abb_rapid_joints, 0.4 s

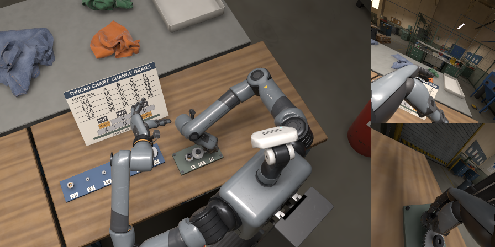R joints 66 41 -89 106 98 -95 -130, 380 -110 928, 0 -1 -100, -88 -47 1, 15, tips 17 31 124, 25 62 125, 6 63 125, -13 40 61. L joints 23 61 5 127 -102 58 -103, 486 84 1363, 15 -88 -45, -99 -15 -4, 96, tips 17 13 122, 29 -106 124, 6 -107 125, -18 -107 121. Torso joints 798. Base. Camera -66 464 2581, 32 -31 -89, -69 -73 0
T_ROB_R: MoveAbsJ [65.7,41.1,-88.6,106.3,98.0,-94.9,-129.8], vmax, fine, tool0;
T_ROB_R: g_MoveTo 15.5;
T_ROB_R: Set_thumb [16.5,30.5,123.5];
T_ROB_R: Set_index [24.9,62.2,125.2];
T_ROB_R: Set_middle [5.6,62.8,124.8];
T_ROB_R: Set_ring [-13.2,40.4,61.2];
T_ROB_L: MoveAbsJ [23.2,61.1,4.9,127.1,-102.3,57.7,-103.3], vmax, fine, tool0;
T_ROB_L: g_MoveTo 96.0;
T_ROB_L: Set_thumb [16.8,12.6,122.0];
T_ROB_L: Set_index [29.1,-105.9,123.5];
T_ROB_L: Set_middle [5.6,-106.9,124.6];
T_ROB_L: Set_ring [-18.0,-107.0,121.0];
Set_torso [797.5];
Set_base [0.0,0.0,0.0];

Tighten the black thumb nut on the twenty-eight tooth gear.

T_ROB_R: MoveAbsJ [57.7,52.0,-79.7,107.4,106.8,-77.5,-100.2], vmax, fine, tool0;
T_ROB_R: g_MoveTo 0.6;
T_ROB_R: Set_thumb [17.6,41.6,120.6];
T_ROB_R: Set_index [23.9,54.1,122.8];
T_ROB_R: Set_middle [5.6,56.1,122.4];
T_ROB_R: Set_ring [-13.2,41.4,57.6];
T_ROB_L: MoveAbsJ [23.0,61.0,4.9,127.1,-102.3,57.6,-103.5], vmax, fine, tool0;
Set_base [0.0,-0.1,0.0];
